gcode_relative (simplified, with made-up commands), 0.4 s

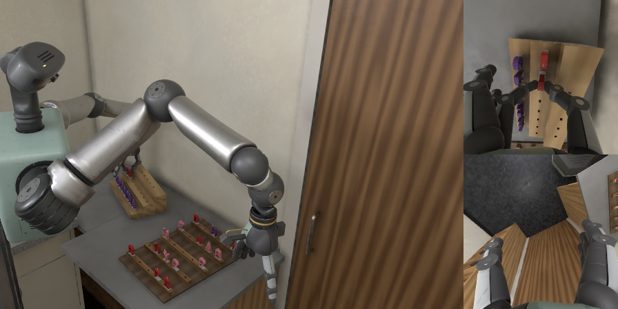R 501 -451 1297, 0 0 -100, 0 100 0, 126, tips 0 -75 145, 23 74 147, 0 74 147, -23 74 147. L 425 718 967, -8 -1 -100, 99 13 -8, 5, tips 0 13 144, 23 -78 145, 0 -10 146, -23 -77 146. Base. Camera 101 -1130 2006, 38 81 -45, 92 -40 5

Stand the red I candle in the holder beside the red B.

T2 G91 G1 X0.0 Y-0.6 Z-5.4 A0.0 B0.0 C0.0 S0.0
